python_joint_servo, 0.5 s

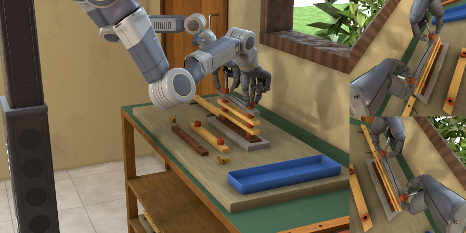R joints 27 34 -51 80 33 -66 -10, 560 -96 174, -2 -1 -100, 83 55 -2, 30, tips 15 24 124, 24 70 125, 6 69 126, -10 40 66, -21 39 59. L joints 34 50 -77 77 48 -56 0, 565 86 173, -2 2 -100, -80 60 3, 30, tips 15 -24 124, 24 -70 125, 7 -69 125, -10 -40 66, -22 -39 59. Torso joints 743. Base. Camera -256 -1491 675, 35 88 -32, 93 -38 -2
right.servo_j([0.479, 0.597, -0.899, 1.393, 0.568, -1.150, -0.173])
right.gripper.move(0.030)
right.move_thumb(0.015, 0.024, 0.124)
right.move_index(0.024, 0.070, 0.125)
right.move_middle(0.006, 0.069, 0.126)
right.move_ring(-0.010, 0.040, 0.066)
right.move_little(-0.021, 0.039, 0.059)
left.servo_j([0.602, 0.865, -1.340, 1.341, 0.831, -0.976, 0.003])
left.gripper.move(0.030)
left.move_thumb(0.015, -0.024, 0.124)
left.move_index(0.024, -0.070, 0.125)
left.move_middle(0.007, -0.069, 0.125)
left.move_ring(-0.010, -0.040, 0.066)
left.move_little(-0.022, -0.039, 0.059)
torso.move(0.743)
base.move(0.000, 0.000, 0.000)

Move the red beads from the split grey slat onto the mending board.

right.servo_j([0.478, 0.586, -0.900, 1.377, 0.563, -1.129, -0.183])
right.gripper.move(0.023)
right.move_thumb(0.015, 0.029, 0.124)
right.move_index(0.023, 0.065, 0.125)
right.move_middle(0.006, 0.064, 0.125)
right.move_ring(-0.010, 0.039, 0.066)
left.servo_j([0.601, 0.852, -1.344, 1.327, 0.823, -0.957, -0.006])
left.gripper.move(0.024)
left.move_thumb(0.015, -0.028, 0.124)
left.move_index(0.024, -0.066, 0.125)
left.move_middle(0.007, -0.065, 0.125)
left.move_little(-0.021, -0.039, 0.060)
